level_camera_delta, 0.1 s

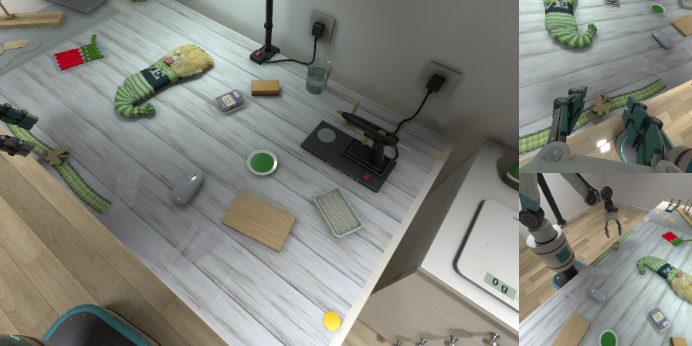R -581 590 464, 56 81 17, 30 0 -95, 75. Camera 1463, 0 86 51, 100 0 0

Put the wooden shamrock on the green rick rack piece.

R492493497500500500500
